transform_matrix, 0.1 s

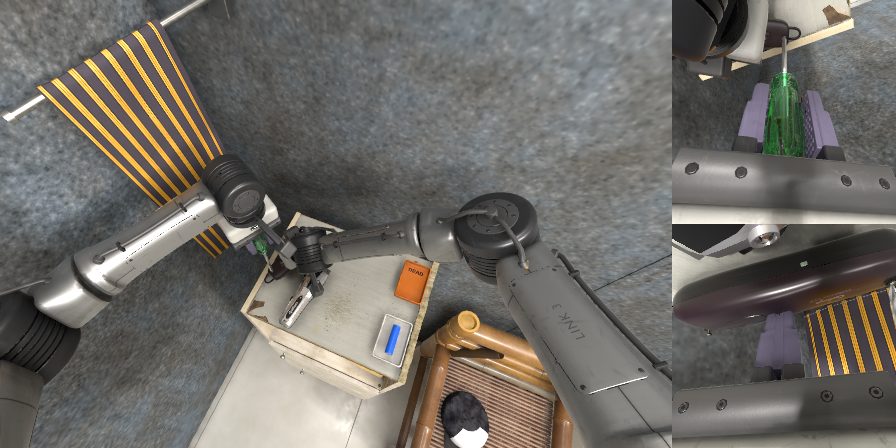R 591 30 53, 52 25 -82, -43 90 0, 0. L 544 89 195, -1 0 -100, -45 89 0, 28. Base. Head -10 60. Camera 226 -12 767, 49 -9 -87, -17 -98 0
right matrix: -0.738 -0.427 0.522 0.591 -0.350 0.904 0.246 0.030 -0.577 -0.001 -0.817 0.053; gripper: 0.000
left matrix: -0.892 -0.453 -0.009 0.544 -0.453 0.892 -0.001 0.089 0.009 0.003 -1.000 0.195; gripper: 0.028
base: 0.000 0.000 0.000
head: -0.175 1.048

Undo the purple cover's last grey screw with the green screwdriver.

right matrix: -0.740 -0.427 0.520 0.590 -0.349 0.904 0.245 0.029 -0.575 0.000 -0.818 0.049
left matrix: -0.524 -0.852 -0.008 0.542 -0.852 0.524 0.003 0.090 0.002 0.008 -1.000 0.190; gripper: 0.000
